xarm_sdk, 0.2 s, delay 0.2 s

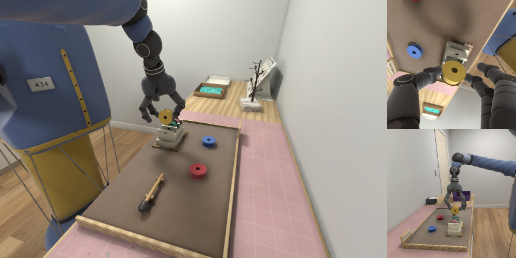R 508 192 163, -8 32 -94, -85 -51 -10, 63, tips 0 -32 176, 15 68 178, -15 40 181. Camera 934 -270 455, -48 73 -49, 83 56 3
arm.set_servo_cartesian([508.1, 191.6, 162.9, -173.9, 18.6, -57.3])
arm.set_gripper_position(351)
arm.move_thumb(0.0, -31.5, 175.7)
arm.move_index(15.2, 68.0, 178.5)
arm.move_middle(-15.2, 39.8, 180.6)

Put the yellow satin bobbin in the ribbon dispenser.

arm.set_servo_cartesian([504.2, 190.6, 147.0, -175.7, 19.4, -58.7])
arm.set_gripper_position(270)
arm.move_thumb(0.0, -18.6, 171.8)
arm.move_index(15.2, 68.3, 178.5)
arm.move_middle(-15.2, 21.9, 177.2)
